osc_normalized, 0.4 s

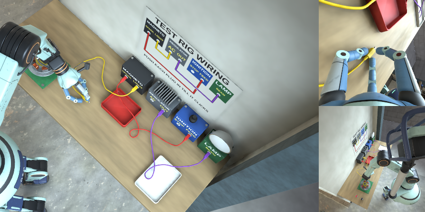R 304 297 19, 54 -45 -71, -31 -89 33, 23, tips 0 -19 145, 17 10 146, -16 11 146. Base. Camera 361 -276 1476, 16 34 -92, 99 -4 16

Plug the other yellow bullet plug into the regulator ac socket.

[-0.003, 0.006, -0.016, 0.000, 0.000, 0.000, 0.80, 0.000, 0.151, -0.091, -0.151, -0.090, -0.120, 0.165, -0.098, -0.134, 0.000, 0.000, 0.000]
